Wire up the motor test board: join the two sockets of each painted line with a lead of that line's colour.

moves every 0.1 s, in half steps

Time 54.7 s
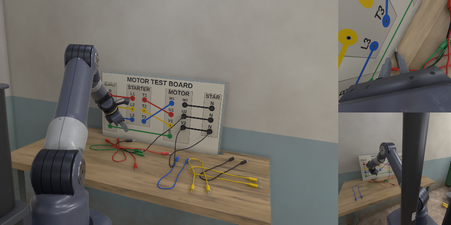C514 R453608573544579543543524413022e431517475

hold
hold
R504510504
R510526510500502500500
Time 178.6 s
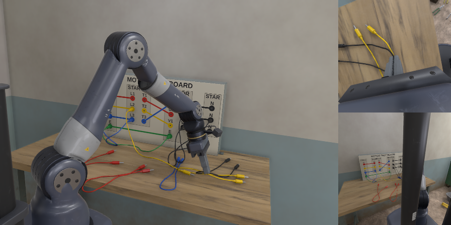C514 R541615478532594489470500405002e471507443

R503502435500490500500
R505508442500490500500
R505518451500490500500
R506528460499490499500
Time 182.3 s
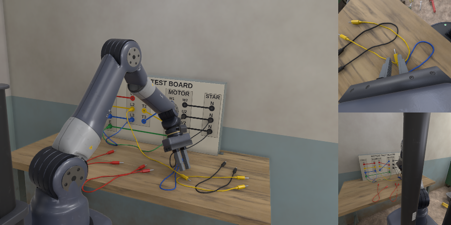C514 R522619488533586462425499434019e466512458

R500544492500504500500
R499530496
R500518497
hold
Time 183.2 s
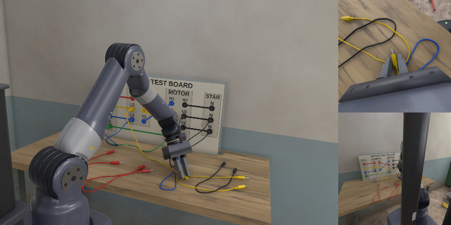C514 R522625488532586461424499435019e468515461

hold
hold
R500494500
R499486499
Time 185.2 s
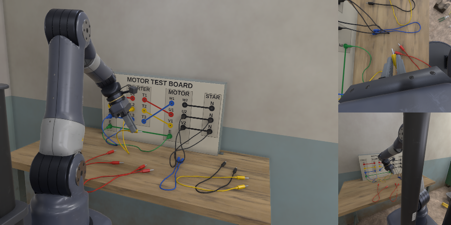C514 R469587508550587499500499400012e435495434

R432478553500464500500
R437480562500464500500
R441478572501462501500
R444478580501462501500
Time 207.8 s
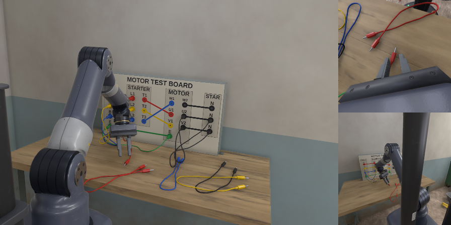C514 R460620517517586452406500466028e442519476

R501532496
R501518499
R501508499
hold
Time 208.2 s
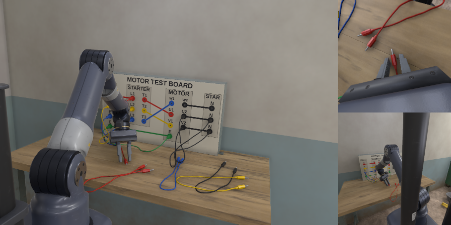C514 R461625516517586453406500466028e443521478

R500498497
hold
hold
hold
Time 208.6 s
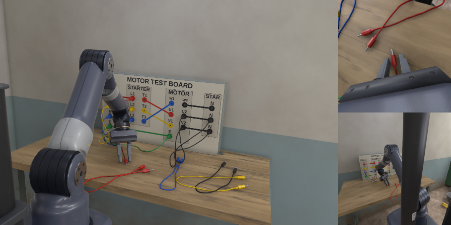C514 R461625516517586453406500466028e443521478

hold
hold
hold
hold
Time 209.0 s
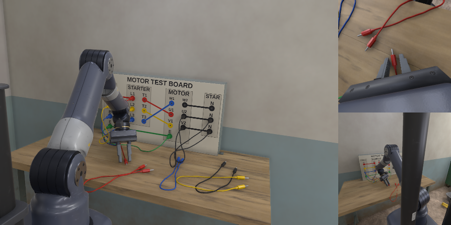C514 R461625516517586453406500466028e443521478

hold
R503498500
R506498503500500500472
hold
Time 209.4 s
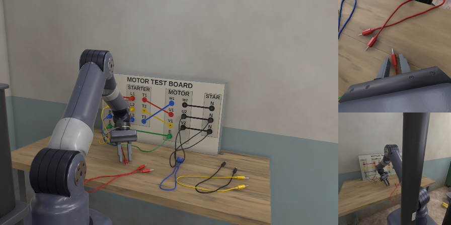C514 R461625517517586453406500466026e443521478

hold
hold
hold
hold
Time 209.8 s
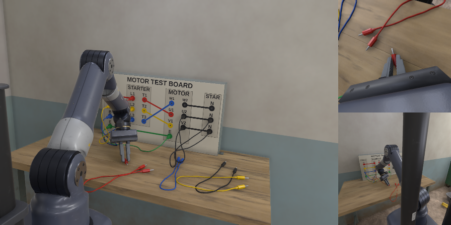C514 R461625517517586452406500466012e443521479

hold
R500488497
R499476496
R497460489500498500500
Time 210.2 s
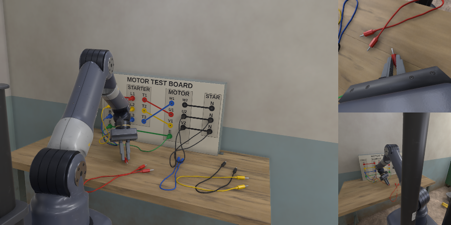C514 R461622516517586452406500466012e443520477

R493444482500496500500
R489426472500492500500
R485418464500488500500
R479416459499482501500
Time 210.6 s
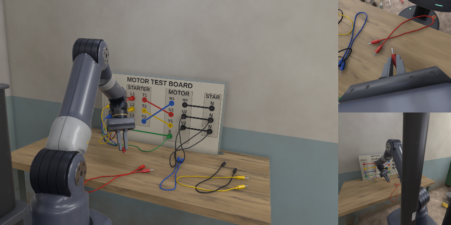C514 R459608511520586454408500460012e440511467

R476420462499478501500
R478430472500472500500
R479442481500466500500
R480454491500464500500
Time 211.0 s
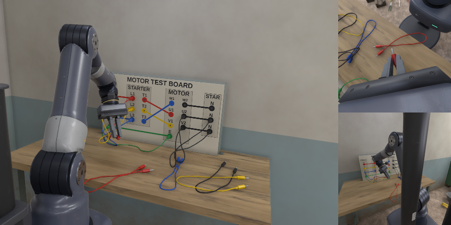C514 R454593505529587459419500442012e435503454

R483466500500462500500
R484476504500462500500
R483480505500462500500
R480482508500462500500
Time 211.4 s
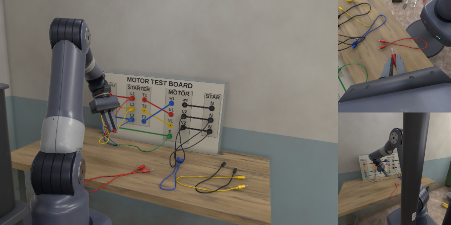C514 R450587506540586469439500421012e432500448

R480482514500462500500
R480478522500462500500
R480476531500462500500
R480472542500462500500
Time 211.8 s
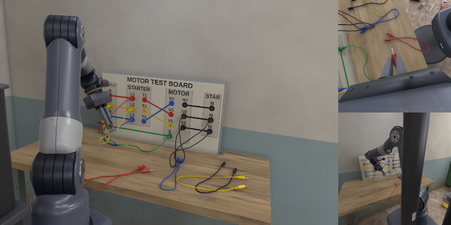C514 R445582511547586482464499407012e429499445

R480468554500462500500
R480468559500462500500
R478470561500462500500
R478470561501462499500
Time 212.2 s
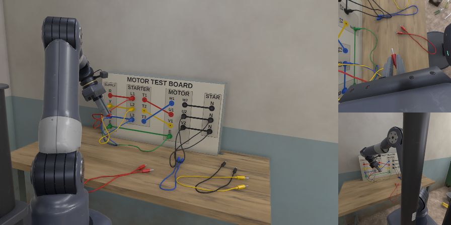C514 R440576524550586495492499400012e427500447

R477470559503462500500
R477472559501462501500
R478472558500462500500
R478474558500462500500
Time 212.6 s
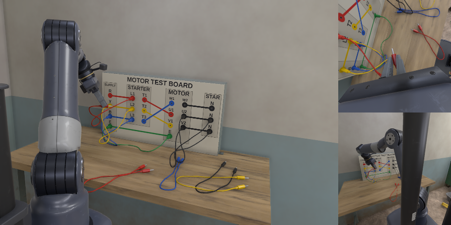C514 R435570538549586510521499402012e425501451

R477476559500460500500
R475476561501460499500
R475476558503462500500
R475478558501462501500
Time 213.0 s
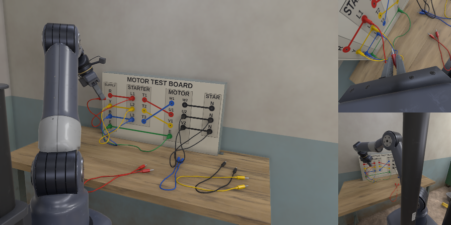C514 R429565551545586524549499413012e424504455

R477478559501462501500
R477482559500462500500
R475482558501460499500
R474484556503460500500
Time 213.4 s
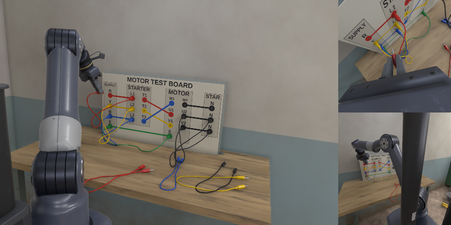C514 R424561564536586536572499431012e423507461

R474484556501462501500
R474486556500464500500
R477490554500464500500
R480492545501468501500
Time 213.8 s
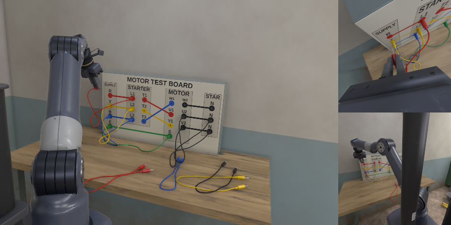C514 R418558577524587544589499454012e422512468

R484492535501476501500
R488494523503484500500
R494496511501490499500
R499498504500494500500
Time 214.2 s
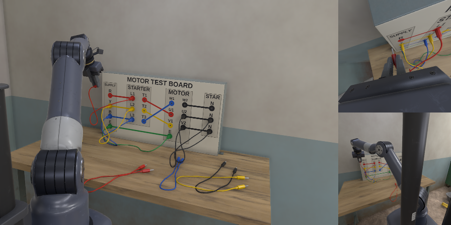C514 R415558583518586548594499466012e422516472

hold
hold
hold
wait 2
R501496496
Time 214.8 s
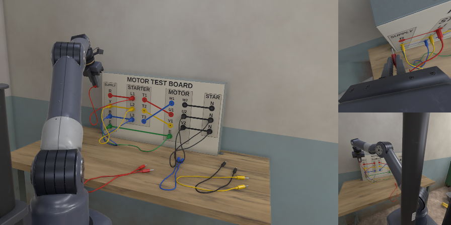C514 R415558583517586548594500467012e422516473

hold
hold
hold
R511510497
R523526497
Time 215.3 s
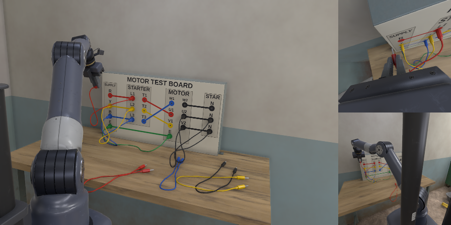C514 R417559583517586548594499467012e422516472

R535542499
R542550500
R540544506
R528526512
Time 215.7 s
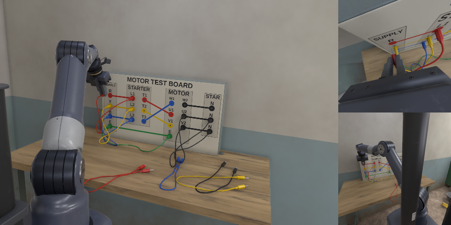C514 R425569584517586548594500467012e426515472

R520514517
R513504519
R507498513
R504496507
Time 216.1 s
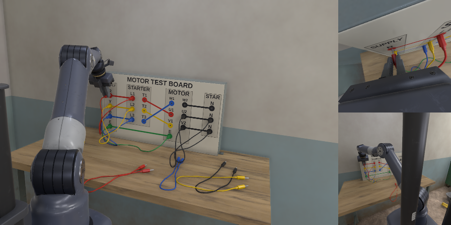C514 R427571588517586547594500467012e427518476

R503496503
hold
hold
R508496514
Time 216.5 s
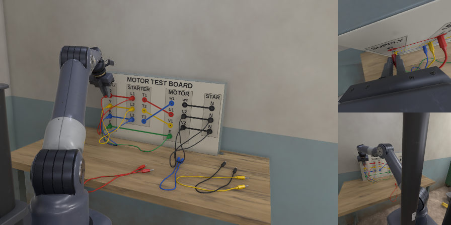C514 R427571589517587547594500467012e427519476

R512498527504500499500
R515498536507500499500
R514498534507500499500
R514498534507500499500
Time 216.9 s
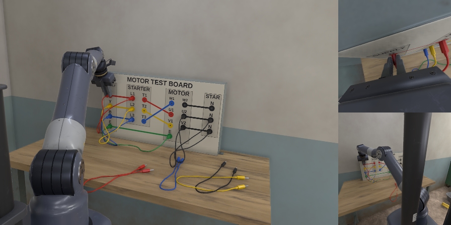C514 R428571592517587546594499467012e427524481

hold
hold
R511498523
R507496513
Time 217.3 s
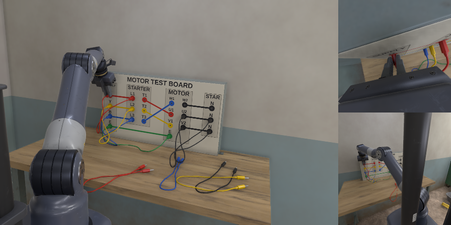C514 R428571592517587546594499467011e427525482

R504496501507500499500
R503496500
hold
hold
hold
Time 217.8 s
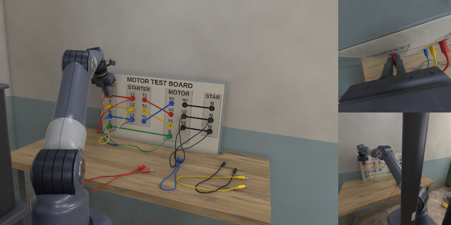C514 R428571592517587547594500467011e427522480

R504494499503500500517
R503494497500500500500
R500488492500500500500
R496482487
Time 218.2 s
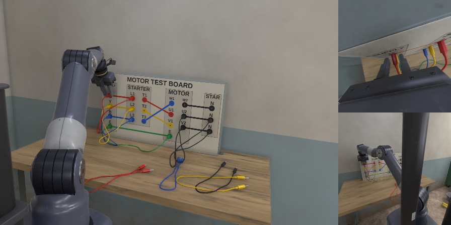C514 R428569591517587547594500467028e427522479

R500466477
R507462468
R530466459500502500500
R556476457500504500500
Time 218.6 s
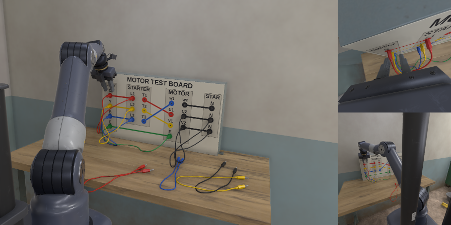C514 R432563584517586547594500466028e428516473

R580488453500504500500
R594494450500504500500
R598496449500504500500
R599494450500506500500
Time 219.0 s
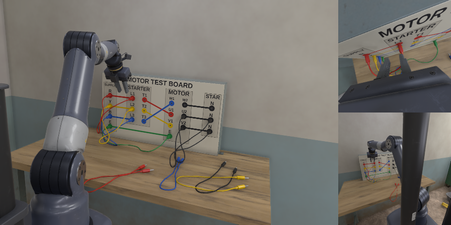C514 R452562574519586547593500463028e436508463

R597492450
R597492450500504500500
R598492449500506500500
R601492449499506499500
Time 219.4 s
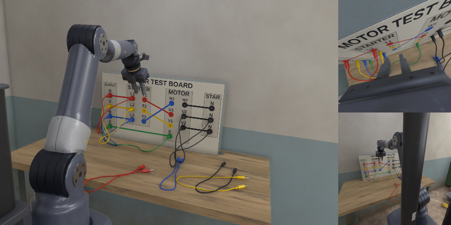C514 R473560563520586546592500460028e442503454

R598492451499504499500
R595492451500504500500
R598492449500506500500
R597492450500506500500
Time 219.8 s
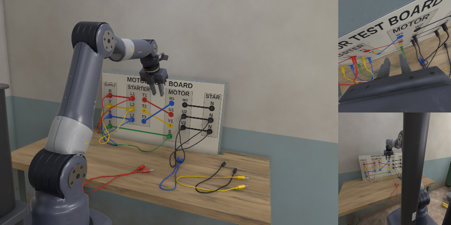C514 R494559552522586545590500457028e448501448

R599498450499506501500
R599500450
R597504453499504499500
R595508451500506497500
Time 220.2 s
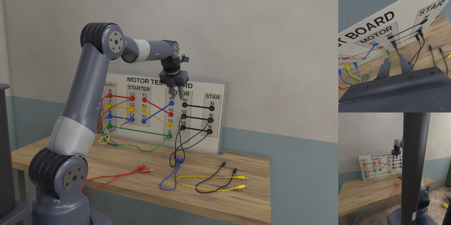C514 R516559542523587544589500454028e455502446

R595516451500506500500
R595522451500506500500
R591530453
R588538456500504500500
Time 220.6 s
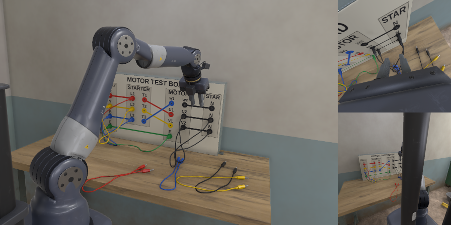C514 R536565532524587543587500451028e463504445

R584550457500506500500
R578560460
R567570465500504500500
R558580471
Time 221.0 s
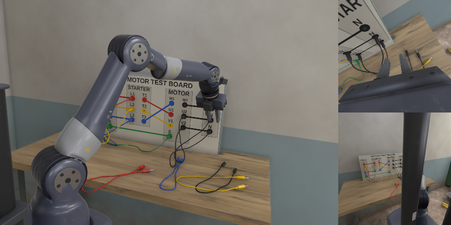C514 R552579524525587542585501448028e473509446

R547588476500502497500
R538596479
R533594482500502500500
R528584483
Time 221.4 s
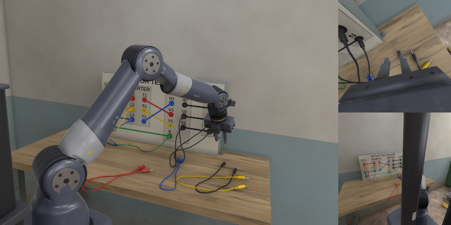C514 R561600519526587542585501447028e482515448

R520562489500502500500
R511540492
R506518494
R500504497
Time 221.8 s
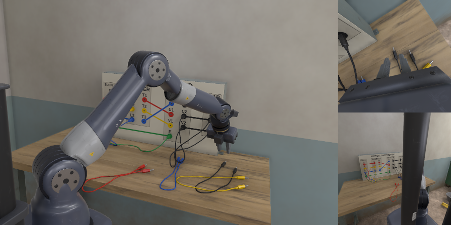C514 R563608518526587542584501446028e486519449

R499498499
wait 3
R497498500
R496498501
hold
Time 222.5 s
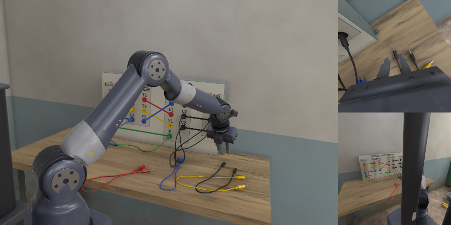C514 R563608518526587542584501446028e486519449

hold
hold
R503512506
R506528511500498500500
R510546516500496500500
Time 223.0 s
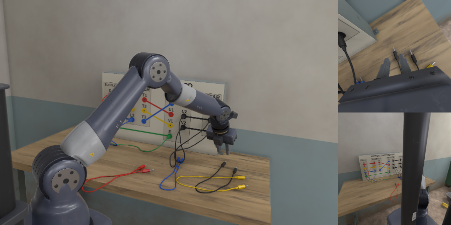C514 R564611519526587542585501447028e487521451

R513556519501496499500
R508554514500496500500
R504546507
R501530501
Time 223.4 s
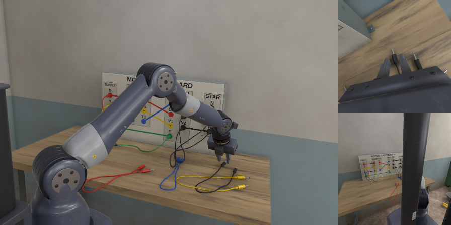C514 R566623523524587542586501449028e492528455

R499518499
R499506499
R499500499
hold
hold
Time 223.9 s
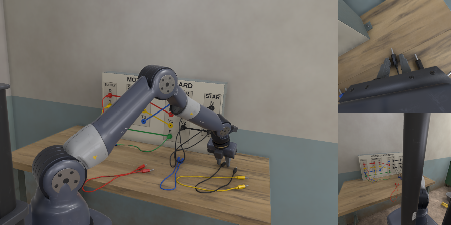C514 R566625523525587542586500449028e493529455

R499498499501500499471
hold
hold
hold
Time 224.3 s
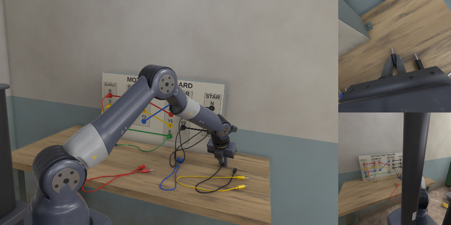C514 R566625523525587543586500449012e493529455

hold
hold
R499492499
R499482499
R499466499
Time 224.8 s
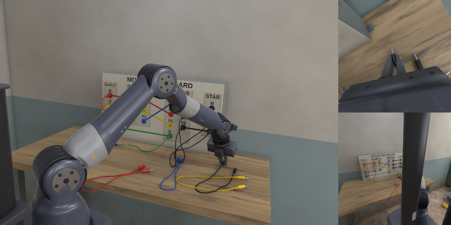C514 R566623523525587543586500449012e492528455

R497448500
R494428503
R490410504
R484400504499498501500
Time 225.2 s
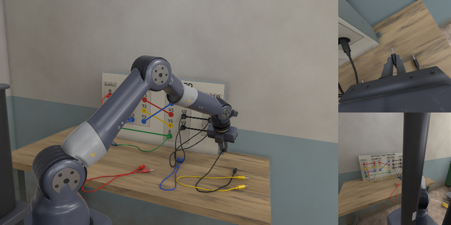C514 R564607523525587543586500449012e488522452

R482392507
R476392510500498500500
R470394512500496500500
R462400515500496500500
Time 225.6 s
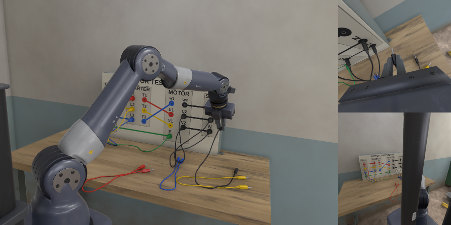C514 R559583526524587543587500451012e481515449

R453404521500496500500
R440414528500494500500
R428424535500492500500
R416440537500492500500
